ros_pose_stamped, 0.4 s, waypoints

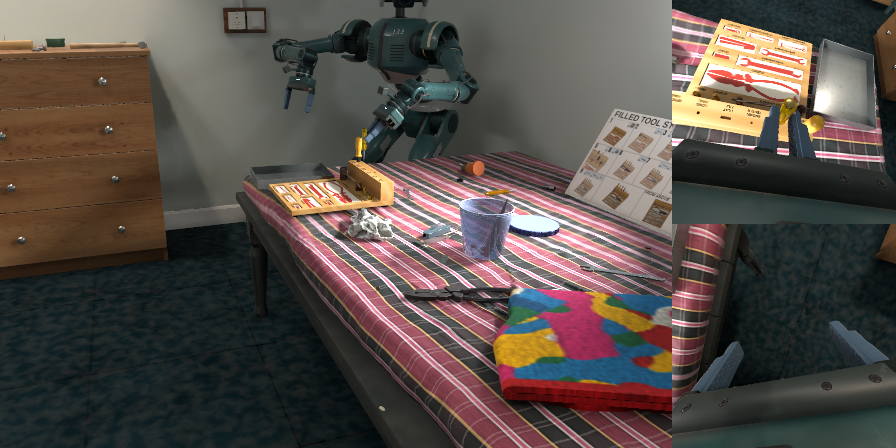R 444 -195 178, 34 0 -94, 0 -100 0, 110. L 672 344 170, 63 -37 -68, -50 -87 1, 13. Base. Camera 2179 1524 575, -71 -62 -34, -66 75 0
right_pose: {position: {x: 0.4435, y: -0.1948, z: 0.1784}, orientation: {x: 0.985, y: -0.001, z: 0.170, w: 0.002}}
right_gripper: {position: 0.1100}
left_pose: {position: {x: 0.6722, y: 0.3439, z: 0.1701}, orientation: {x: 0.885, y: -0.237, z: 0.387, w: 0.107}}
left_gripper: {position: 0.0127}
base: {forward: 0.0000, left: 0.0000, turn_left: 0.000}

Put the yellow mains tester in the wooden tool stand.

right_pose: {position: {x: 0.4434, y: -0.1948, z: 0.1787}, orientation: {x: 0.985, y: -0.001, z: 0.170, w: 0.002}}
left_pose: {position: {x: 0.6722, y: 0.3441, z: 0.1624}, orientation: {x: 0.885, y: -0.237, z: 0.387, w: 0.107}}
left_gripper: {position: 0.0003}
base: {forward: 0.0001, left: -0.0001, turn_left: 0.000}
